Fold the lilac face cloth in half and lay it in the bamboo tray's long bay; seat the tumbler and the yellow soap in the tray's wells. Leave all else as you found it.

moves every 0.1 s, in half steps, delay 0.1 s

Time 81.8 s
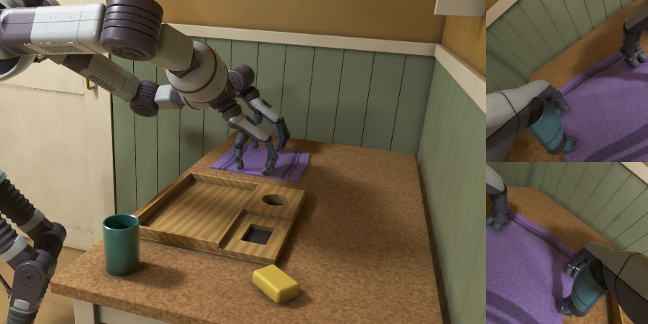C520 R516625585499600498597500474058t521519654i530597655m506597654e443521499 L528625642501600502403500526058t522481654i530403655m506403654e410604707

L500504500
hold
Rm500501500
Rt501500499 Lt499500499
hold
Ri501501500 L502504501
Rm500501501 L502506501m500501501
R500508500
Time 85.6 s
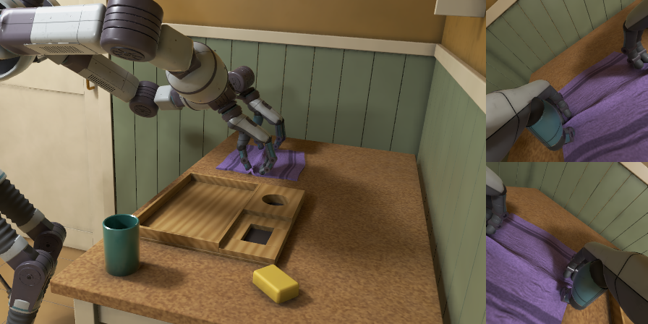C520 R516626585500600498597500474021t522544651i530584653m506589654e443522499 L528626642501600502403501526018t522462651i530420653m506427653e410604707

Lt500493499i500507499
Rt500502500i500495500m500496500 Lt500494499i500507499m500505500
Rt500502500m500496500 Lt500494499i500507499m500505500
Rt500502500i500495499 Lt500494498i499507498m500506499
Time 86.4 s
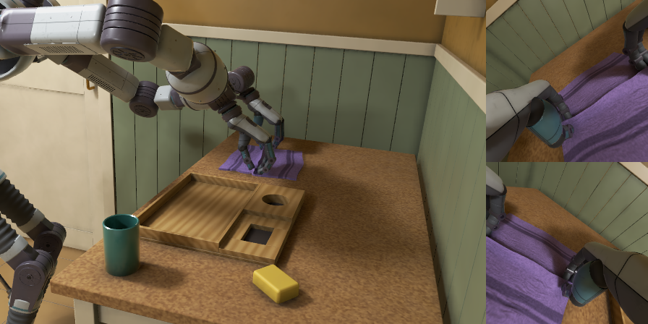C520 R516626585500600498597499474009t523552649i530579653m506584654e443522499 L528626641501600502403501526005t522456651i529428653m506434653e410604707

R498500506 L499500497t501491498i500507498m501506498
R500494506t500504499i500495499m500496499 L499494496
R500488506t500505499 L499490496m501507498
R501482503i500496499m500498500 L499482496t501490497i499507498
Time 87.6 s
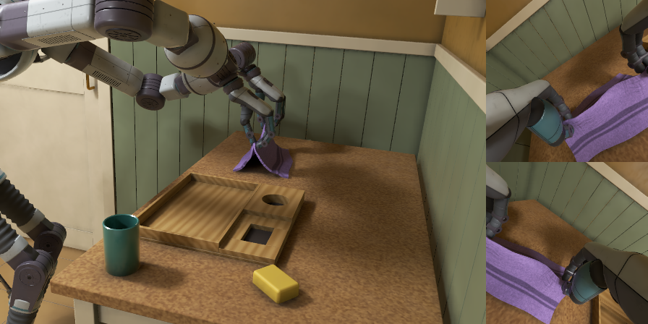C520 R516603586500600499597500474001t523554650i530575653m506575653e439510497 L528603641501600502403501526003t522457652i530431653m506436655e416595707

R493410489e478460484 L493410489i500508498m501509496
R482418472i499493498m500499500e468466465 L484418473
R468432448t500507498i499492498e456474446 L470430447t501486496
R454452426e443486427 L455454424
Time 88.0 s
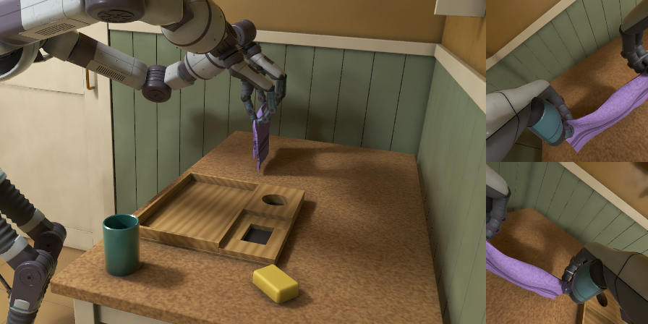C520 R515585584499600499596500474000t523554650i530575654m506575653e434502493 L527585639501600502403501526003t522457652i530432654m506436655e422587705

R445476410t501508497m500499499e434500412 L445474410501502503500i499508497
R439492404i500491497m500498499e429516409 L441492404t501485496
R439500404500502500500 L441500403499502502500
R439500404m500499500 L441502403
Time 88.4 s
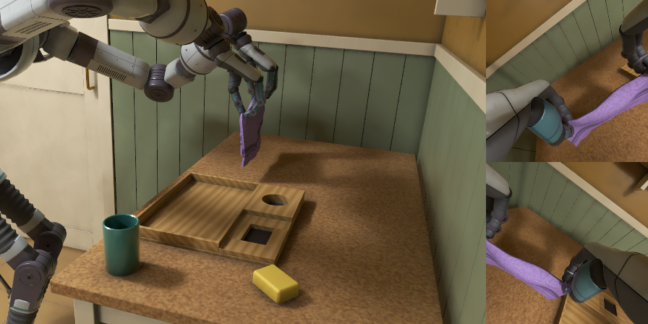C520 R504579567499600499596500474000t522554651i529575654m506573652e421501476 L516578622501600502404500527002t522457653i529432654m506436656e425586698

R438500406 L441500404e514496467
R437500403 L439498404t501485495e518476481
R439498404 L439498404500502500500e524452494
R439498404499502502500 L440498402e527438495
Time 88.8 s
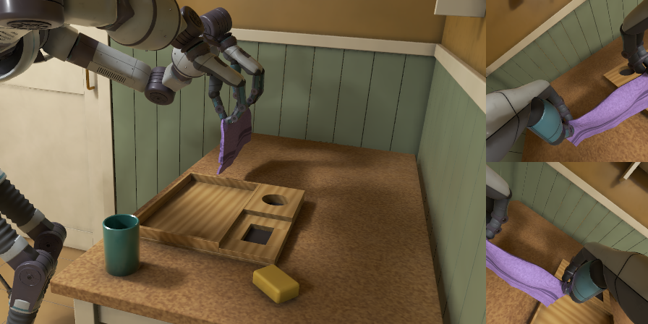C520 R491579548500600499596500473000t522554651i530575654m506573652e404507458 L504579602501600502404500527002t522457653i529432654m506436656e428586692

R439502404 L441500403499502502500e530438487
R439500404 L441500403e532430482
R439500404500502500500 L441500403e531430473
R439498404 L441496404497502501500e530426468
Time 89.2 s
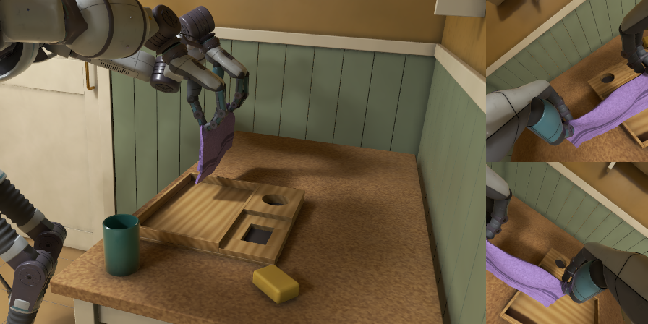C520 R479579529499600499596501472000t522554651i530575654m506573652e382519444 L492579583501600502404500528002t522457653i529432654m506436656e434574689

R439500404 L439498404e525450449
R437500403 L441500404e521472435
R439498404 L440498402e521460431
R440502406499502502500 L442502407499502502500e518460432
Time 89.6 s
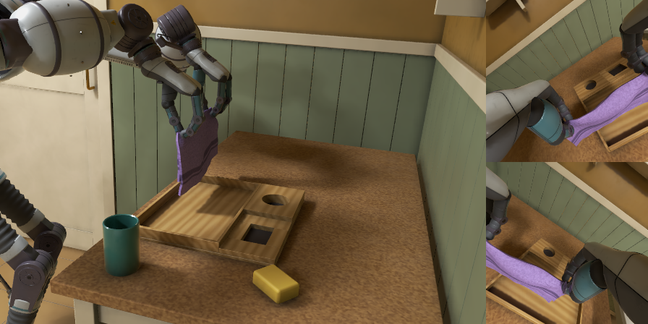C520 R466578509500600500596500472000t522554651i530575654m506573652e358536435 L480578563500600501404500529002t522457653i529432654m506436656e439563679

R446498413 L447496415e512472430
R455500429 L457502431e507494434
R471500451 L471498451e504498455
R484500473 L484500473
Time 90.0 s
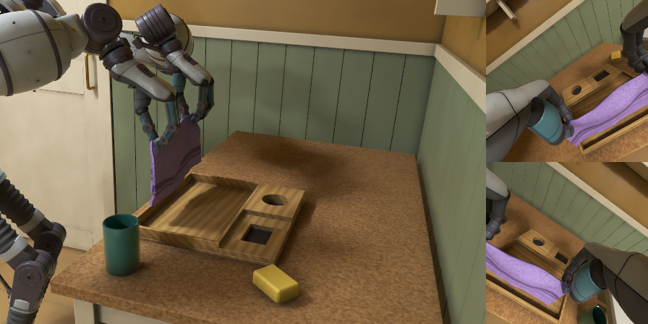C520 R454579492499600501596501471000t522554651i530575654m506573652e338553435 L468579546500600501405499530002t522457653i529432654m506436656e442557665

hold
R498500499
hold
hold
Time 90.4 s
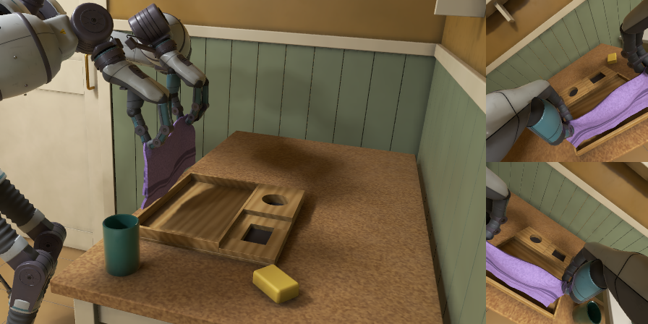C520 R452579489499600500596501471000t522554651i530575654m506573652e334556435 L467579543500600501405500530002t522457653i529432654m506436656e442557662

hold
hold
L500500500
hold
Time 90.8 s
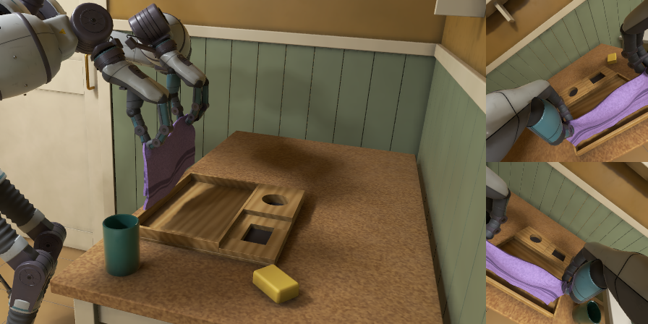C520 R452579489499600500596501471000t522554651i530575654m506573652e334556435 L466579542500600501405499530002t522457653i529432654m506436656e442557662

hold
hold
hold
hold
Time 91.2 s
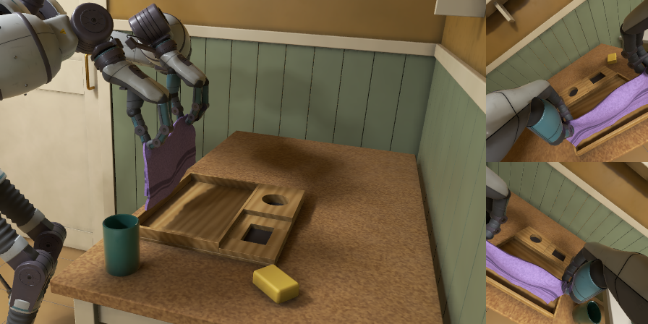C520 R452579489499600500596501471000t522554651i530575654m506573652e334556435 L466579543500600501405499530002t522457653i529432654m506436656e442557662

hold
hold
hold
hold
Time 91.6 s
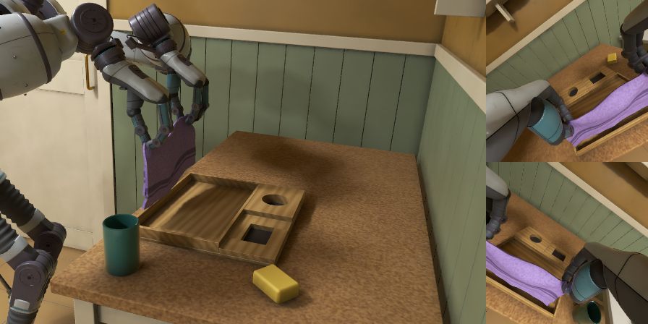C520 R452579489499600500596501471000t522554651i530575654m506573652e334556435 L466579543500600501405499530002t522457653i529432654m506436656e442557662

hold
R501510503501502498500 L503512499
R501526503 L504526499
R502546505 L509548499
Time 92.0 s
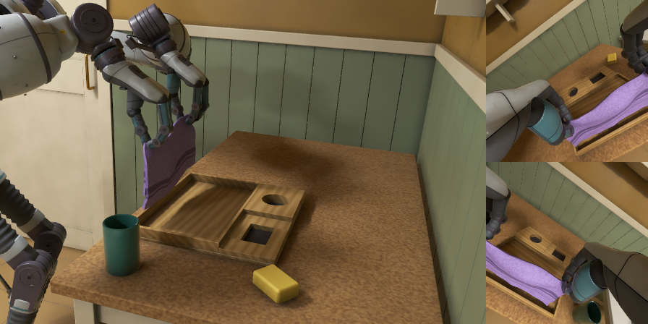C520 R452579489499600500596501471000t522554651i530575654m506573652e334556435 L467579542500600501405500530002t522457653i529432654m506436656e442557662

R506562506 L512560496498500499500
R515566505499500497500e496494499 L522568493e494532506
R525564501 L531564492e494526504
R536558494 L540558489e495522496
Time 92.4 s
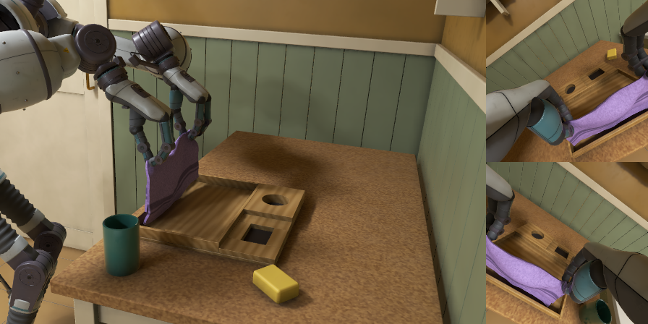C520 R454590490500600500595500470000t522554651i530575654m506573652e332557436 L469590542500600500405500530002t522457653i529432654m506436656e441564663

R547552487 L548554485e495520490
R552550485 L553550483e497516486
R555546484 L555546484e500494487
R555546484 L555546484e508466490
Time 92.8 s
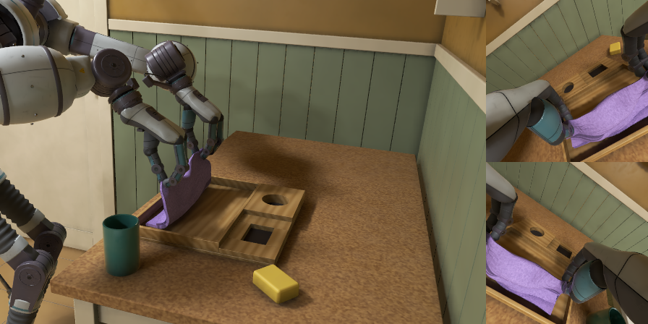C520 R462602488500600500595500470000t522554651i530575654m506573652e338552435 L478601539499600500405499530002t522457653i529432654m506436656e440567661

R555544484 L555542484e512448490
R550542484 L550540486e507468486
R546536485 L545534486e502494484
R541532487 L542532490e498510482
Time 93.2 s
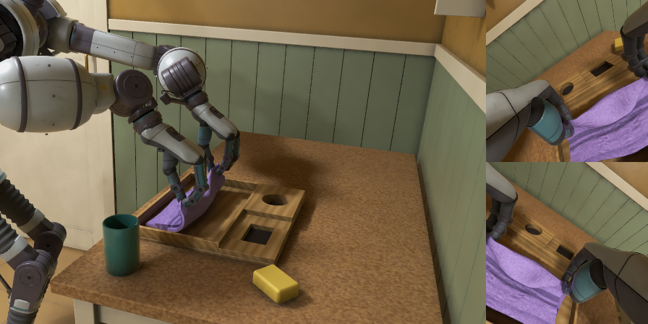C520 R473611484500600499595500470000t522554651i530575654m506573652e347546434 L489611536499600501405499530002t522457653i529432654m506436656e442560658

R539530486 L539530491e498512482
R539526486 L541526491
R537528486502500501500 L539528491
R532524488 L535524491
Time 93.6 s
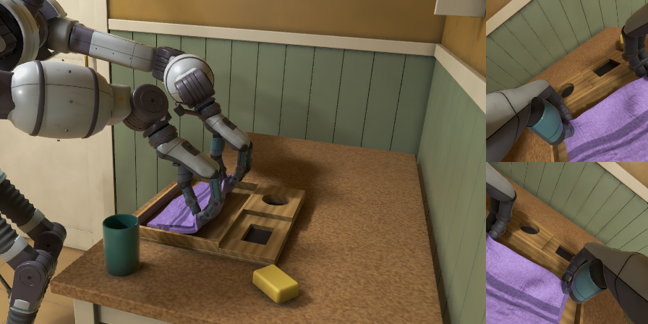C520 R481617481500600499595500470000t522554651i530575654m506573652e355541435 L497617533499600500405499530002t522457653i529432654m506436656e441562654

R525518490 L526516492
R515508495 L514508497
hold
hold
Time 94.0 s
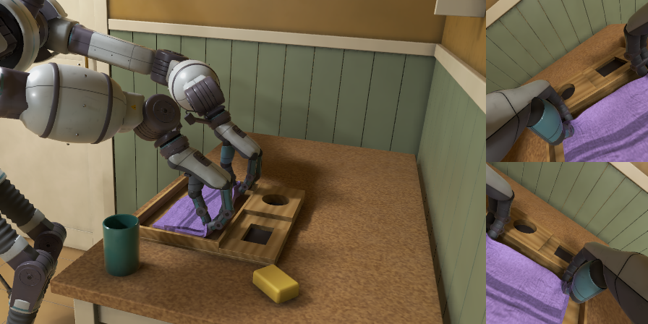C520 R487621479500600500595500470000t522554651i530575654m506573652e361538436 L503621532499600500405499530002t522457653i529432654m506436656e440564651

hold
hold
R499498502t500506498i500493498m500501501 L498498499t501487496i500507497m500507496
R497496501t500495500i500499499m500504501 L496496501t500496498i500499499m500497498
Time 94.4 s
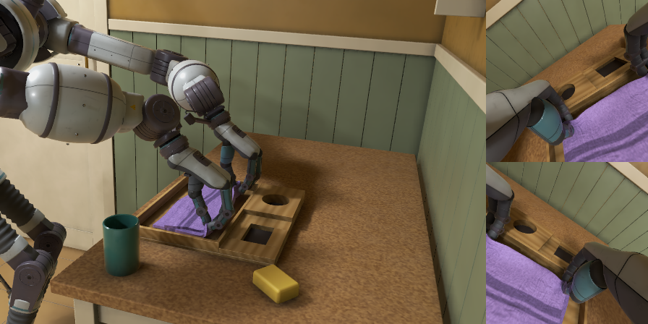C520 R487621479500600500595500470000t522554651i530575654m506573652e361538436 L503620532500600500405500530002t522457653i529432654m506436656e440564651

R495494502t499484502i500505500m500508501 L495492502t500505500i501490501m500488499
R493494502t499480503i500508501m500509502 L495492502t499509501i500488501m501488499
R495492502t499483502m500506501 L496494501t499510502i500488501m500485500
R496492501t500492501 L496494501t500506501i500495500m500492500
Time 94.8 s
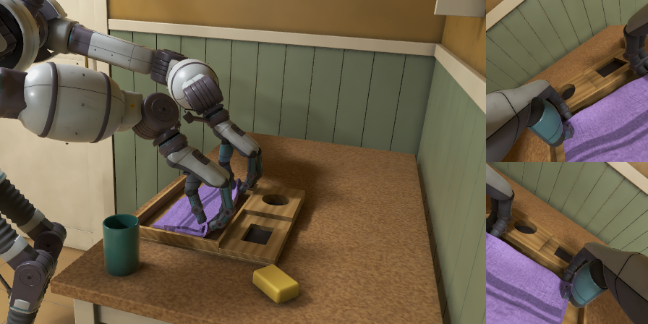C520 R486620479500600500595500470018t522541652i530579654m506580654e360538436 L502619532500600500405500530015t522460653i530424654m506426654e441564651

R498482499 L497484501t500502500
R497470497 L499470504e504478506
R487448489 L498446516e508466518
R473434475498500499500i500501500m500501500 L500428534e511456536
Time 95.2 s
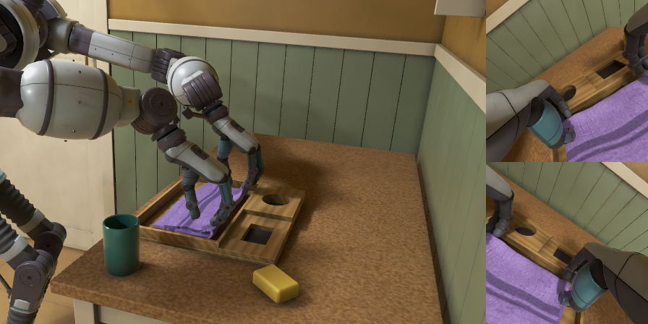C520 R485616479500600500595500470029t521533653i530582655m506583654e358539435 L502616533500600500405500530027t521465653i530419654m506418654e441562652

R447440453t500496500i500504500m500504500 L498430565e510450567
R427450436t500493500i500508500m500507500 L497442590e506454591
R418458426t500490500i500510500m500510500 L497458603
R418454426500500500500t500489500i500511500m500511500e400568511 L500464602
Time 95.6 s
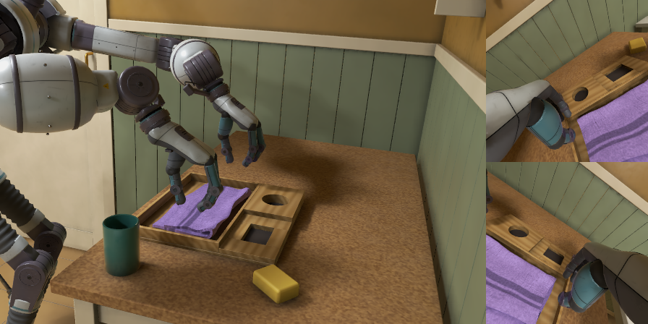C520 R476605471501600500595499470036t521530653i530586655m506586654e343549434 L501603544501600500405501530027t521465653i530419654m506418654e443553664

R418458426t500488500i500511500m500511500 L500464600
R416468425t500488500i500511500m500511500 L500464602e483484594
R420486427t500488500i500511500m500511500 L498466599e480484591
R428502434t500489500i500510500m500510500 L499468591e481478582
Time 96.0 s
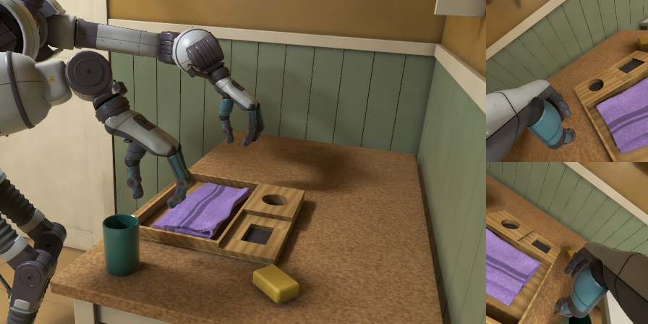C520 R459597457501600500595499470064t521516654i530600655m506600654e323563438 L501596565500600500405501530027t521466653i530419654m506418654e441550684

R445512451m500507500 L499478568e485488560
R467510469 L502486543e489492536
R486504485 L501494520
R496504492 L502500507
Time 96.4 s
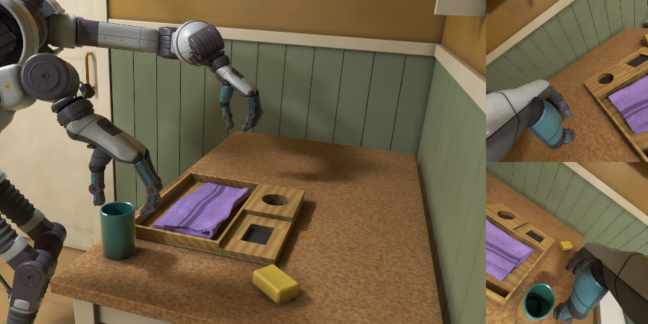C520 R448597447501600501595499470084t521505654i530610655m506610654e311570442 L501590579500600499405500530027t521466653i530419654m506418654e437547697

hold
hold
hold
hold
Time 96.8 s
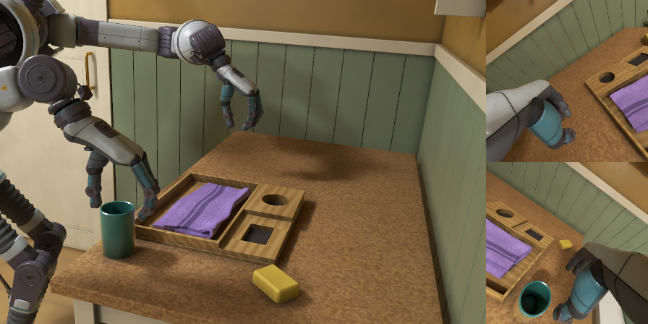C520 R447598446501600501595500470085t521505654i530610655m506611654e310570442 L501590580500600500405500530027t521466653i530419654m506418654e437547698

R496500511
R491500524
R482500549497500501500
R476502566
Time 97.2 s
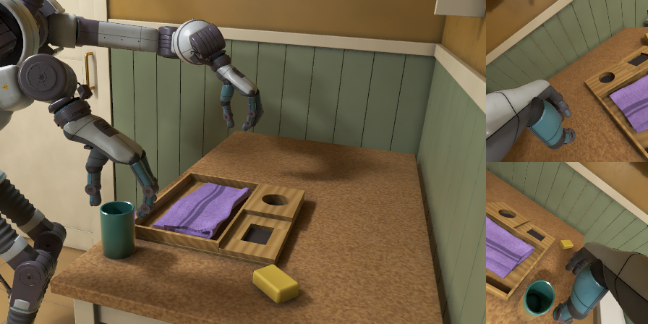C520 R446598449501600500595500470085t521505654i530610655m506611654e309570442 L501590580500600500405500530027t521466653i530419654m506418654e437547697

R474514565
R481532548t500501500m500498500
R491550526t500504500i500496500m500495500
R499558508t500508500i500493500m500491500
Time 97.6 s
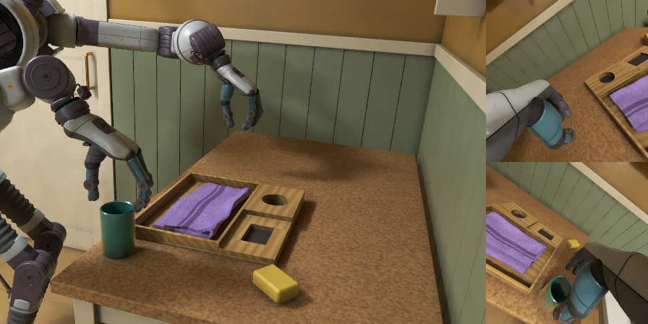C520 R442602461500600499595499470084t521505653i530610655m506610654e307572443 L501590580500600500405500530027t521466653i530419654m506418654e437547697

R500552500t500510500i500490500m500495500e490500503
R500536500t500503500i500496500m500495500
R500518500t500502500i500496500m500496500
Rt500503500
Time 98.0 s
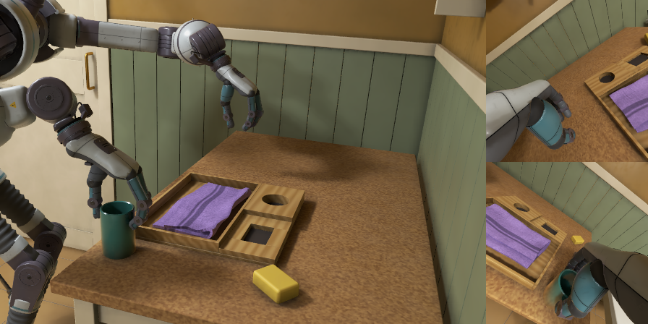C520 R442611461500600499595500470068t521513654i530602655m506602654e305573444 L501590580500600500405500530027t521466653i530419654m506418654e437547697

Rt500503500
Rt500501500
Rt501506499i500494499m500497499
Rt501515499i500489499m500495499
Rt501519497i500487498m500493498
Rm500494499
Rt501521497i499484498m500491499
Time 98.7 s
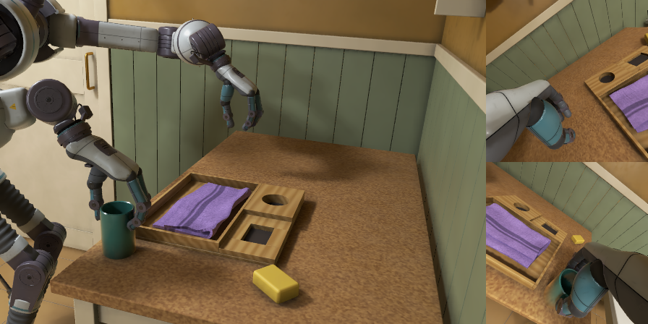C520 R442612461500600499595500470060t521518653i530598654m506598654e304573444 L501590580500600500405500530027t521466653i530419654m506418654e437547697

hold
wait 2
R500486500
R500470500
R505444504
